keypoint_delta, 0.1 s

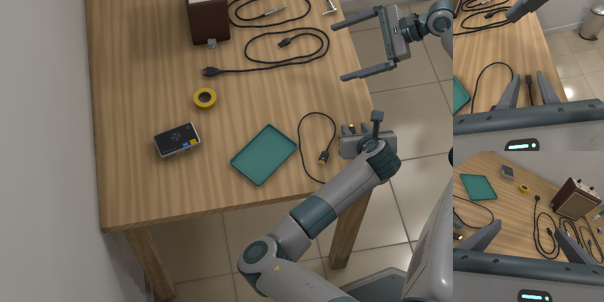R 219 1296 988, -86 50 4, -12 -28 95, 128. L 247 1396 818, -7 69 72, 100 0 9, 40. Camera 1419, -5 88 48, 100 6 0

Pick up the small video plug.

R500500500500500499500500499 L499508500501500499501500500
